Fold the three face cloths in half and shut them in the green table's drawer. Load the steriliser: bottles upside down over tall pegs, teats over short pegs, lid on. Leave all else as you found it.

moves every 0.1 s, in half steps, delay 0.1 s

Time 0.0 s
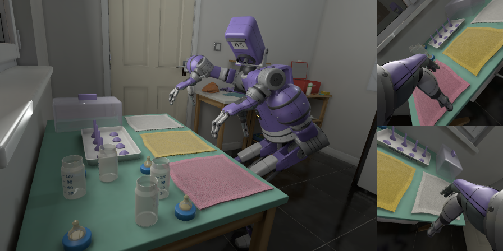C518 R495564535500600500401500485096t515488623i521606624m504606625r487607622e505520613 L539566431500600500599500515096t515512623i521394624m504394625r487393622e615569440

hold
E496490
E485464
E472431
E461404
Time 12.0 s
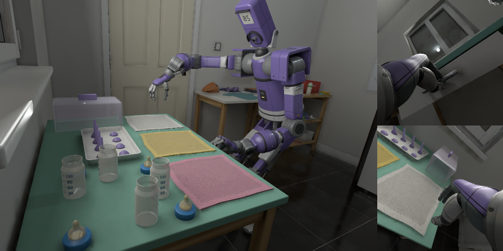C518 R461566566500600500412500453050t515514625i521579625m504580625r488580622e509514648 L530611492422547458541588522001t515462625i521446627m504447626r487443622e645586535

Lt504470486r501505498
Lt504473487i501516493
Li503516493m501504498r500502499
Lt504474487r500503499
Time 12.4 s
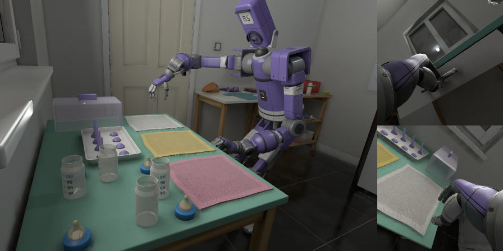C518 R461566566500600500412500453050t515514625i521579625m504580625r488580622e509514648 L530612492422547459542588522000t515457623i519448624m504450623r488446621e645586535

Li496514494
L503492502
L513496506
L526498514
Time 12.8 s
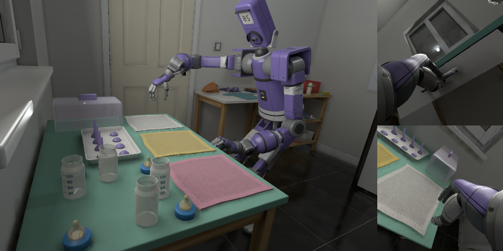C518 R461566566500600500412500453050t515514625i521579625m504580625r488580622e509514648 L530612491422547458542588522000t516457623i524449624m504451623r488447621e645586535

L538498522
L543498525
L545498526
L545498526i495515492m500504498
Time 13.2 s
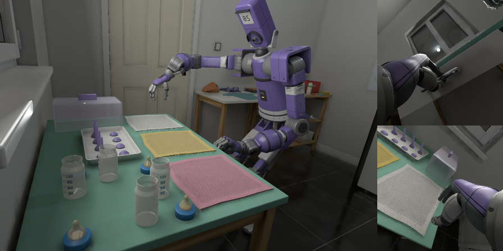C518 R461566566500600500412500453050t515514625i521579625m504580625r488580622e509514648 L537612495422547458541588522000t516457623i525449625m504451623r488447621e652584537

L545498526
L545498526
L545498526
L545498526
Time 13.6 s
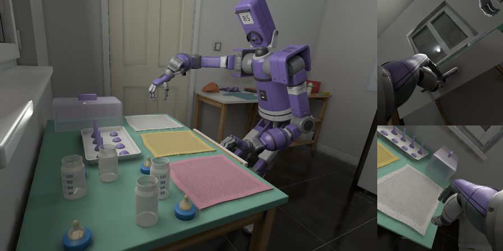C518 R461566566500600500412500453050t515514625i521579625m504580625r488580622e509514648 L547612500422547458541588522000t515457623i523449624m504451623r488447621e660581540

L543496525
L545498526
L545498526
L543498525
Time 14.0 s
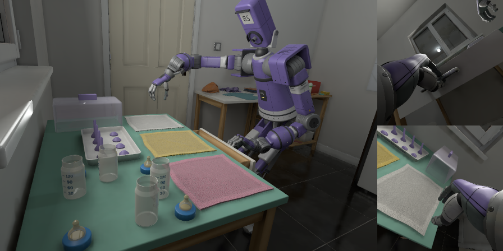C518 R461566566500600500412500453050t515514625i521579625m504580625r488580622e509514648 L556612505422547458541588522000t515456623i523449624m504451623r488447621e668577543

L543496525t505475488r501503499
L545496526
L545498526
L545498526
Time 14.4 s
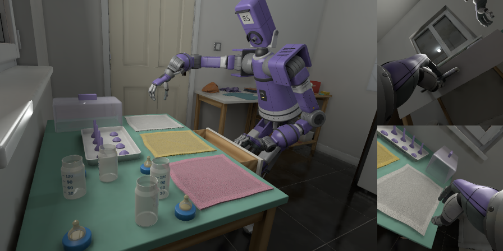C518 R461566566500600500412500453050t515514625i521579625m504580625r488580622e509514648 L565612510422547458541588522000t515457623i523449624m504451623r488447621e675572545

L545498526
L543498525
L535498523
L524498518
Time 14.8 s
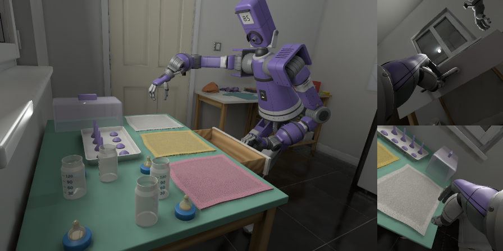C518 R461566566500600500412500453050t515514625i521579625m504580625r488580622e509514648 L575612515422547458541588522000t515457623i523449624m504452623r488448621e681567547

L514498511
Lt506474487i497515492
hold
hold
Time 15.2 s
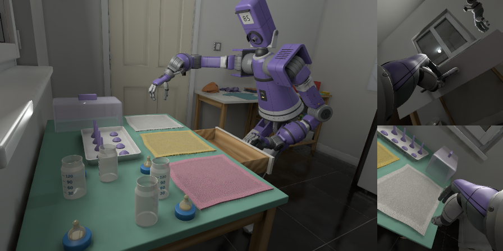C518 R461566566500600500412500453050t515514625i521579625m504580625r488580622e509514648 L578612517422547458541588522000t515457623i522449624m504452623r488448621e683565548

L505496503i501514494
L510496506t505473486
L513498509
L513498509
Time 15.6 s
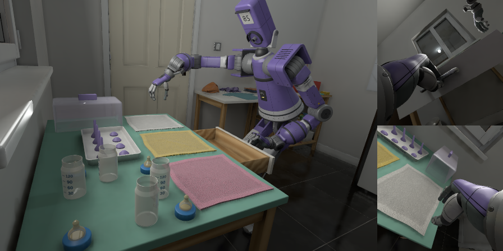C518 R461566566500600500412500453050t515514625i521579625m504580625r488580622e509514648 L579612517422547458541588522000t514457623i518448624m504452623r488448621e684565548

L513498509i501515493e509490496
L513498509
L512498508
L510498506r500502499
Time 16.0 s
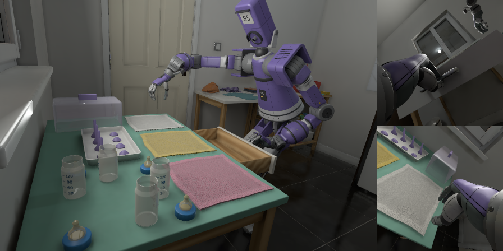C518 R461566566500600500412500453050t515514625i521579625m504580625r488580622e509514648 L582612519422547459541588522000t513456623i517448624m504451623r488448621e685563547

hold
hold
Lt505474487
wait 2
L508498505
L513498509
L517498511t504474487
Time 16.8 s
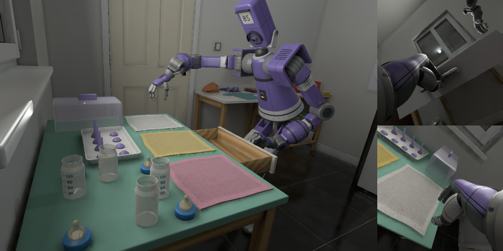C518 R461566566500600500412500453050t515514625i521579625m504580625r488580622e509514648 L582612519422547458541588522000t514456623i517447624m504451623r488447621e685563548

L523496512t505474487
L528496516
L531496518
L537496521
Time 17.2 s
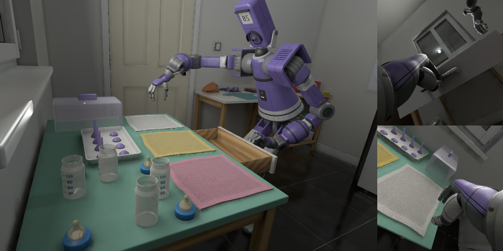C518 R460566566500600500412500453050t515514625i521579625m504580625r488580622e509514648 L583612520422547459541588522000t514455623i517445625m504449624r488445622e686562548

L540496523
L542494524
L505498503500500500500
hold
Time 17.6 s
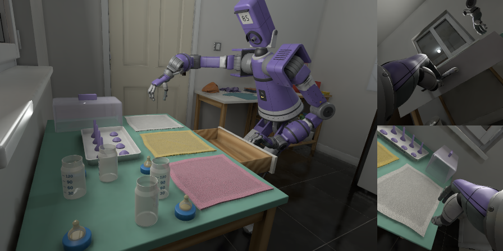C518 R460566565500600500412501453050t515514625i521579625m504580625r488580622e509514648 L583612520422547459542588522000t514453622i516441626m503446626r488441623e686562547

Lr500505498
hold
hold
L510498504
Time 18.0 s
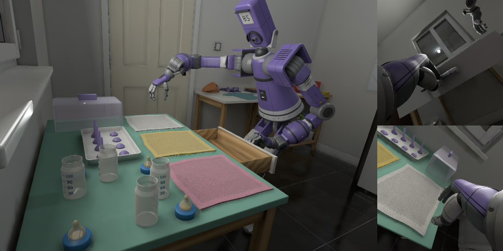C518 R461566566500600500412500453050t515514625i521579625m504580625r488580622e509514648 L583612520422547459542588522000t515454622i516444625m504448625r487444622e686562547

L507498504r501506498
L505498503t504477487
Lt504478489r501505498
L503494502t501490496i502508498m500503499r500502499
L502490501t500499500i500499500m500499500r500499500
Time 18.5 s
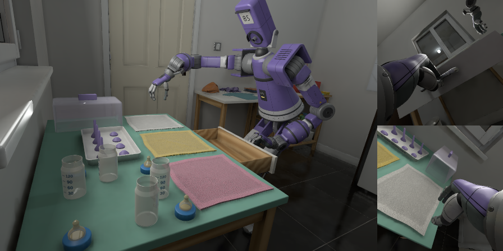C518 R461566566500600500412500453050t515514625i521579625m504580625r488580622e509514648 L583612520422547459542588522000t515454622i516444625m504449624r488445622e686562547

L502490501t500500499i499498500m500498500r500498500
Lt500499499i499497500m500497500r500497500
Lt500498498i499497500m500497500r500497500
Lt500499499i499496500m500496500r500496500
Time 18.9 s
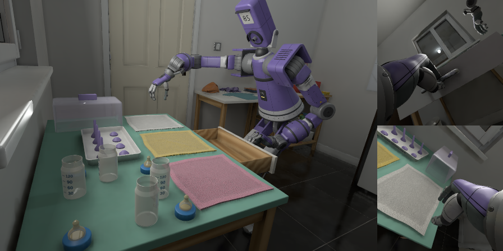C518 R461566566500600500412500453050t515514625i521579625m504580625r488580622e509514648 L583611520422547459542588522001t514461624i516442625m504446625r488442622e686562548

Lt501508500i501491500m500492500r500492500
Lt501517500i501488500m500487501r500489500
L502500501500500500500t501521499i503488500m500490500r500491499
Lt500512500i502493500m501491500r500492500
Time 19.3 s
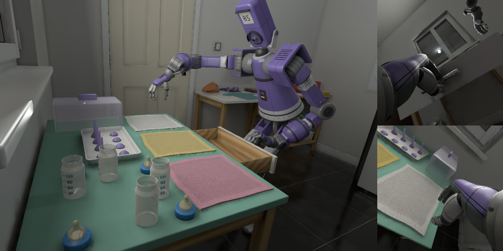C518 R461566566500600500412500453050t515514625i521579625m504580625r488580622e509514648 L583611520422547459541588522023t515472624i517432625m503435625r488433622e686562548

L503498502t500503501i503497500m501494500r500496500
L517482511
L529466518t500499500i502499500m500497500r500498500
L528450520501500498500
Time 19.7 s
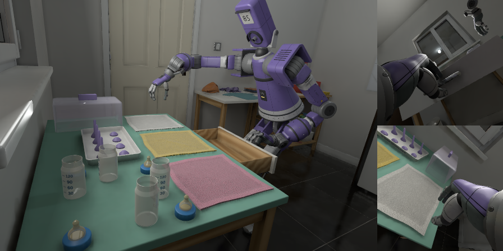C518 R461566566500600500412500453050t515514625i521579625m504580625r488580622e509514648 L586608521422547459541588522036t515479625i520427625m504428625r488427622e688560548

L515442514502498497500t500502500i501498500m500498500r500498500
L494438510502498497500i500499500
L473444504502498494500t500502500i500499500m500498500r500499500
L451454499505498489500t500501500e494500527
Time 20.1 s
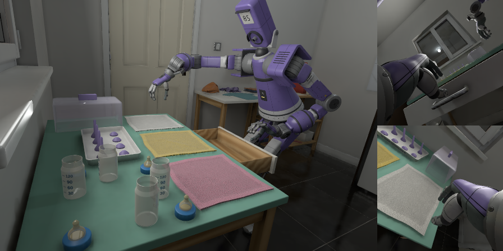C518 R461566566500600500412500453050t515514625i521579625m504580625r488580622e509514648 L587596524424550459544587524039t515481624i521426625m504426625r487425622e694551552

L442468498508500488500e484518518
L462482500504502493500e493516488
Le504508457
L500500500e507506440
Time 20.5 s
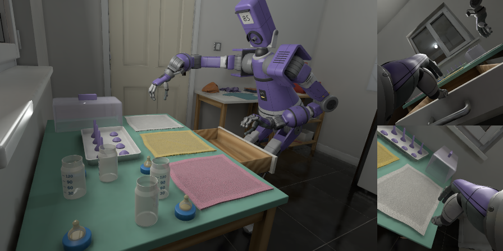C518 R461566566500600500412500453050t515514625i521579625m504580625r488580622e509514648 L578590524428557461550582527041t515481624i521425625m504425625r487425622e692552555

L500500500e505506437
L488498500502500497500t500501500i500499500r500499500e495512456
L456494495505498492500e477530514
L437488495506500487500e462542545
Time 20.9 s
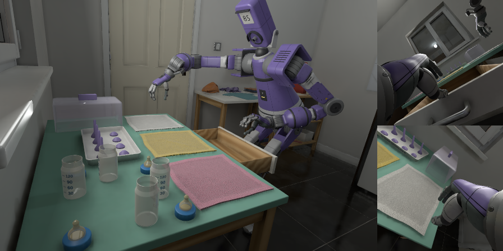C518 R461566566500600500412500453050t515514625i521579625m504580625r488580622e509514648 L576590524429558461551581528042t515482624i521425625m504425625r487424622e693554544

L458490499e476530508
Le493512462
Le500506441
L496498500503500499500i500499500m500499500r500499500e495508449
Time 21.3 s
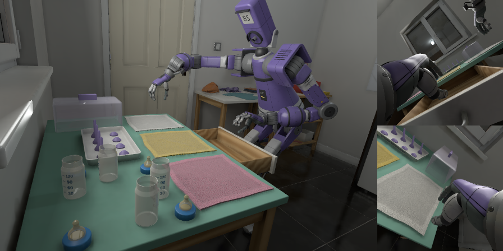C518 R461565566500600500412500453050t515514625i521579625m504580625r488580622e509514648 L568588524431562463555578529042t515482624i521425625m504425625r487424622e688560545

L462494497504500493500e472532503
L429488495506498487500t500501500m500499500e443556542
L413482495508498484500m500499500e418570517
L411480495510500485500t500501500i500499500m500499500r500499500e404572472
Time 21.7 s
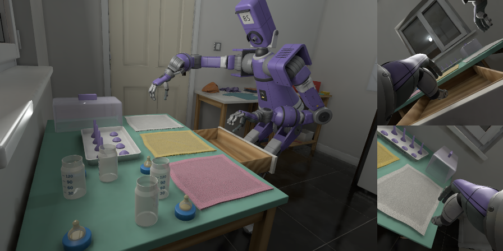C518 R461565566500600500412500453050t515514625i521579625m504580625r488580622e509514648 L558587523436568464559574533044t515482624i521424625m504424625r487423622e681567544

L411484495511502483500t500501500e390568453
L412484496510502480500e379560456
L412484496512502477500
L412484496514502474500e352534449
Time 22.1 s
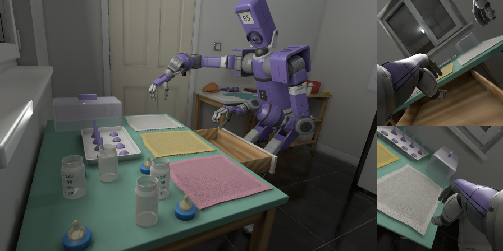C518 R461566566500600500412500453050t515514625i521579625m504580625r488580622e509514648 L539584522446578470569562538045t515483624i521423625m504423625r487422622e658582536

L412484496514502474500e349516439
R498502499m500499500 L411482495514500474500e347496431
R492508495 L412482493513500475500e353476433
R485516490t500501500r500499500 L411480491513500475500e363472477
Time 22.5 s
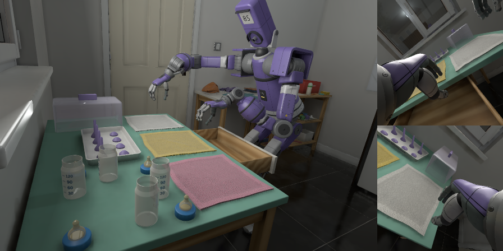C518 R461566566500600500412500453050t515514625i521579625m504579625r488580622e509514648 L520581521463590479579543543045t515483624i521423625m504423625r487422622e625586524

R479524489i500499500 L412482489514500474500e376478554
R475528487 L410484492514500474500e378472588
R475528487 L413492492512500477500e391458570
R475528484t500501500r500499500 L412496489511500479500e397446546
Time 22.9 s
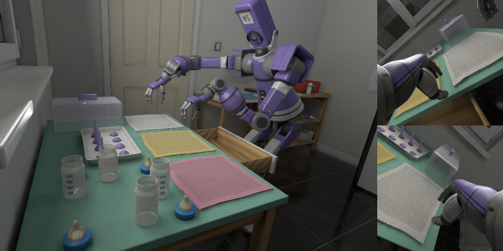C518 R456571563500600500412501453049t515515625i521579625m504579625r488579622e508516644 L501578520482598489586521546045t515483624i521423625m504423625r487422622e596580530

R472528484m500499500 L414502486510500485500e412442522
R474528486 L416508482506500490500e426442508
R476526485i500499500 L420512480504498490500e435440499
R475526487 L425514480504498490500e439436495
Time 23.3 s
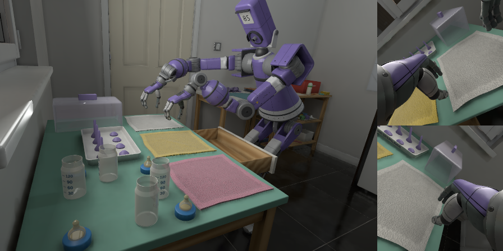C518 R450577560500600500412501453048t515516625i521578625m504578625r488578622e507519638 L483579517494600497588507547045t515483624i521423625m504423625r487422622e576567536

R479522489 L434514481504498493500e448438493
R485516490 L443512485502498497500e459444490
R492508495 L467508488e478468493
L488502492499500502500
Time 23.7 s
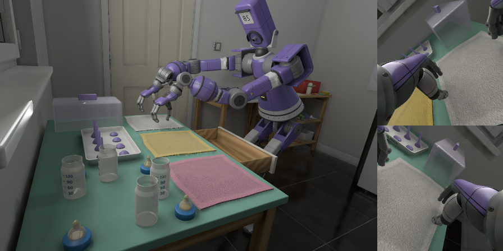C518 R446582557500600500412501453047t515516625i521578625m504578625r488578622e507521632 L470581515501600500588499547045t515483624i521423625m504423625r487422622e564553534

hold
hold
hold
hold
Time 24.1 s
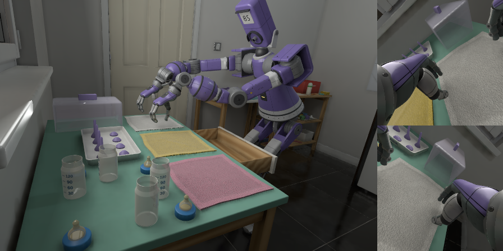C518 R446582557500600500412500453047t515516625i521578625m504578625r488578622e507522632 L469581514500600499588500547045t515483624i521423625m504423625r487422622e563551534

R499500502 L500502500
L498502499
hold
R498500499 L500500500
hold
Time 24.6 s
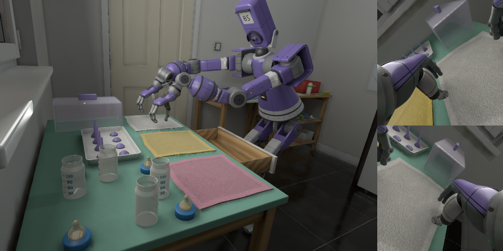C518 R446582557500600500412500453047t515516625i521578625m504578625r488578622e507522632 L469582514500600499588500547045t515483624i521423625m504423625r487422622e563551534

hold
L499500497
L497498493498496503500
L495490482496490507500
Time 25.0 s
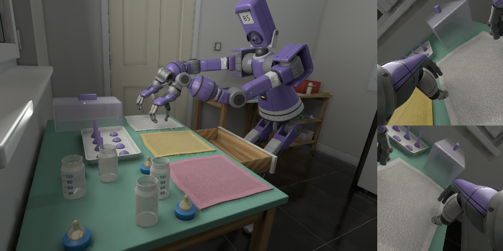C518 R445582557500600500412500453047t515516625i521578625m504578625r488578622e507522632 L469582513500600499588501548045t515483624i521423625m504423625r487422622e563551534

L491484470492484512500
L485474457488480519500
L482466446485476524500
L480454438483472530500
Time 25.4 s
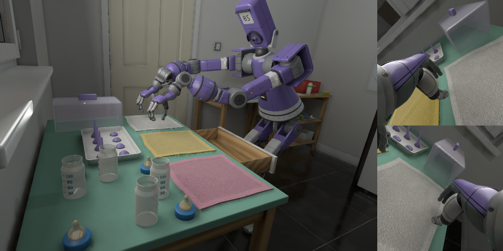C518 R446582557500600500412500453047t515516625i521578625m504578625r488578622e507522632 L466577506489599492580514558045t515483624i521423625m504423625r487422622e563552533

L479440432481470538500
L479428432478470545500
L479412432477472552500
L480398438473478557500
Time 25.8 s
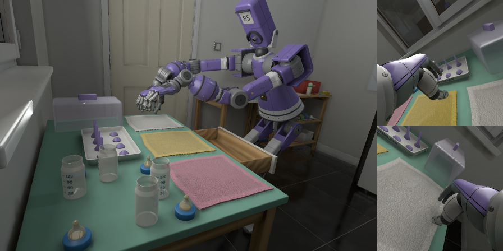C518 R446582557500600500412500453047t515516625i521578625m504578625r488578622e507522632 L460562490464589472557544570045t515483624i521423625m504423625r487422622e564552530

L483386449471486560500
L488378464470494562500
L490372482468504565500
L492374505467514562500
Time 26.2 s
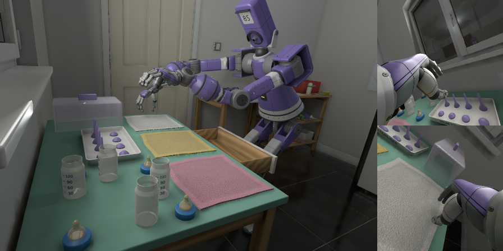C518 R445582557500600500412500453047t515516625i521578625m504578625r488578622e507522632 L456535479433557452523577560045t515483624i521423625m504423625r487422622e565552526

L494382527467526555500
L494396546468534546500e509502475
L495414561472542537500e507502478
L496436573474546526500e509500475
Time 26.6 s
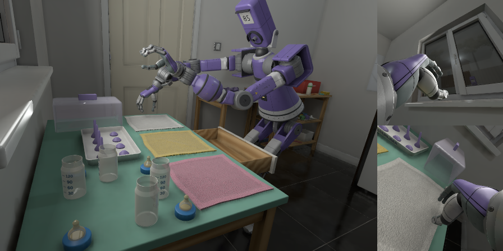C518 R446582557500600500412500453047t515516625i521578625m504578625r488578622e507522632 L453509487409515461500593538045t515483624i521423625m504423625r487422622e566552520

L495460578474548514500e511500471
L494484579476548504500e511498471
L493508571482546491500e511498471
L493524560486540481500e511498471
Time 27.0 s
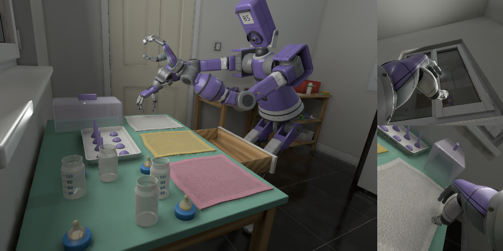C518 R445582557500600500412500453047t515516625i521578625m504578625r488578622e507522632 L452502505400504493503598521045t515483624i521423625m504423625r487422622e568552515

L494538546488532474500
L496548533493524470500e513498473
L495552518497516467500e512496474
L497554505500508467500e511496476
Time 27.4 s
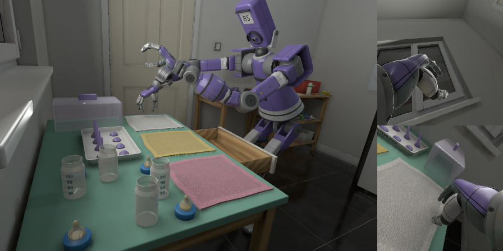C518 R445582557500600500412500453047t515516625i521578625m504578625r488578622e507522632 L450511515404524513526596511045t515483624i521423625m504423625r487422622e570552510

L500550493502502471500e508496479
L500544486503498473500e509498482
L501540479503494476500e507498485
L502534478504490479500e506498487
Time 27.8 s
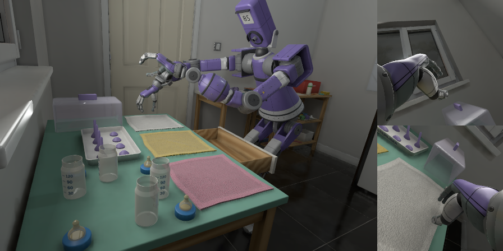C518 R446582557500600500412500453047t515516625i521578625m504578625r488578622e507522632 L450523513412544515546588512045t515483624i521423625m504423625r487422622e572551506

L504526479504490483500e505498489
L503520481503492488500e505498492
L502514485504492490500e503498495
L502510489e502498497
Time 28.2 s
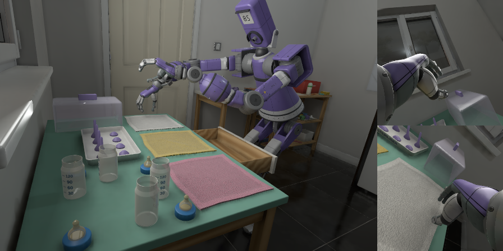C518 R445581557500600500412500453047t515516625i521578625m504578625r488578622e507522632 L451529508416554510555582518045t515483624i521423625m504423625r487422622e574551503

L500504496501498498500e501500498
L499502497
hold
hold
hold
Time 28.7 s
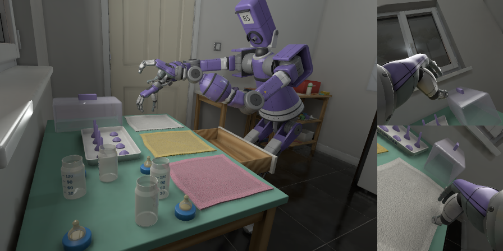C518 R446582557500600500412500453047t515516625i521578625m504578625r488578622e507522632 L451530507417555509556581520045t515483624i521423625m504423625r487422622e574551503

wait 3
L501498503
hold
L500500500
hold
hold
L498508506500500496500
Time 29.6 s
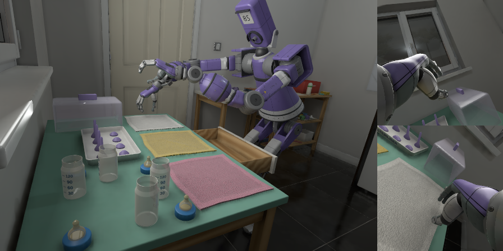C518 R445582557500600500412500453047t515516625i521578625m504578625r488578622e507522632 L452530507417555509556581520045t515483624i521423625m504423625r487422622e574551503

L493528519504502483500
L488556537507502467500e486480500
L490584548510500452500e479468499
L501608546508496439500e477462499
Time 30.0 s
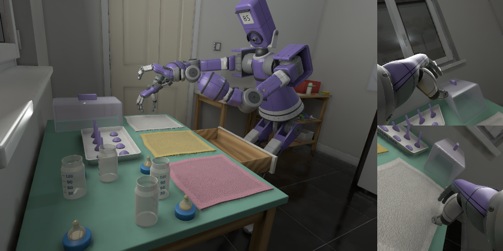C518 R446582557500600500412500453047t515516625i521578625m504578625r488578622e507522632 L450539513428569512569569522045t515483624i521423625m504423625r487422622e572549503

L520616536505490429500e473458502
L538616519500482426500e473454502
L552600497496476431500e475454503
L556576479493472441500e479458503
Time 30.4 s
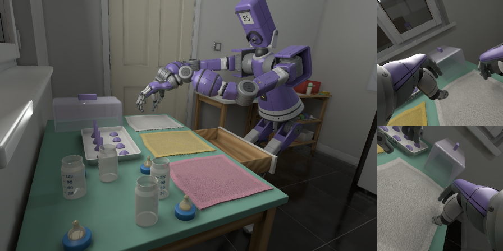C518 R445582557500600500412500453047t515516625i521578625m504578625r488578622e507522632 L457565519470595509591526532045t515483624i521423625m504423625r487422622e567541504

L553554472490474453500e482464503
L538530477490482467500e488474504
L520512487495490482500
L507504497
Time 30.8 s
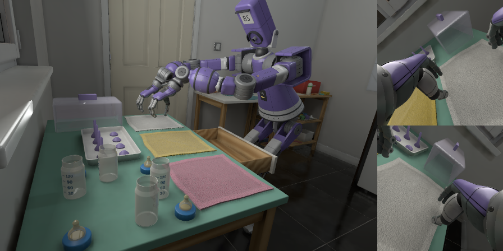C518 R445582557500600500412500453047t515516625i521578625m504578625r488578622e507522632 L468575514499600500588501547045t515483624i521423625m504423625r487422622e563533504

hold
hold
R500506500 L500514500499500502500
R500514500499500502500 L500530500
R502520501 L500542500499500502500
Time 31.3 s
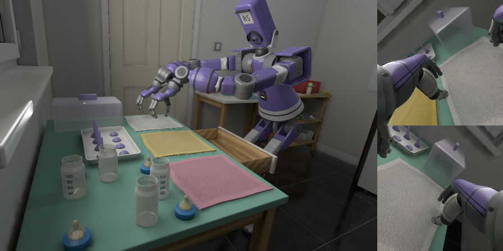C518 R446582557500600500412500453047t515516625i521578625m504578625r488578622e507522631 L469577514500600500588500547045t515483624i521423625m504423625r487422622e563534504

R502522501499500502500 L499544502499502502500
R500520500 L499538502
R500516500499500502500 L502530501499500502500
R500514500 L500522500
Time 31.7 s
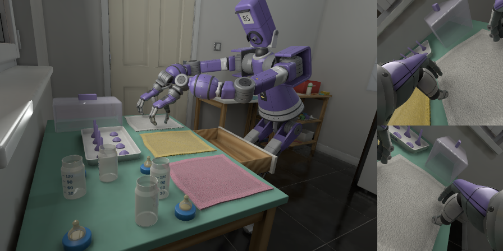C518 R446586557499600499412499453047t515516625i521578625m504578625r488578622e507524632 L469586514499600499588501547045t515483624i521423625m504423625r487422622e564538506

R500514500 L501518498
R500512500 L500512500
R500508500 L500508500
R500504500
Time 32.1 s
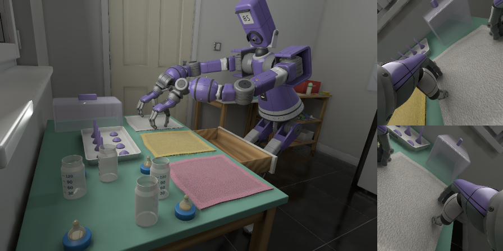C518 R446589557498600499412498453047t515516625i521578625m504578625r488578622e508525631 L469589514498600499588502547045t515483624i521423625m504423625r487422622e565540507

hold
hold
R500504500t500502500i500499500r500495500 Lt500499500r500504500
Rt500511498i500494499m500497499r500494500 Lt501490499i500505500m500502500r500506500
Rt501521496i500489498m500494499 Lt501482497i500510499m500505499
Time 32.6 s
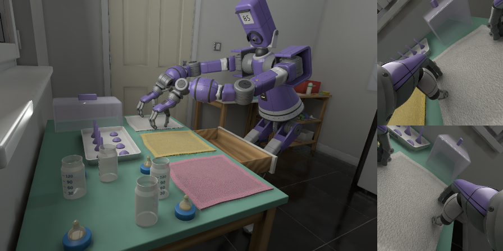C518 R446589557498600499412498453047t515516625i521577625m504578625r488576622e508526631 L469589514498600499588502547045t515483624i521423625m504423625r487424622e565540507

Rt502527493i500486497m500492498r500497500 Lt502477495i500512498m500507499
Rt502526492i500485497m500490498r500496500 Lt502475493i499515497m500510498r500503500
Rt501515496m500491499r500495500 Lt501485496m500508499r500505500
Ri500492499m500492499r500494500 Lt501490497i500509498m500508499r500506500
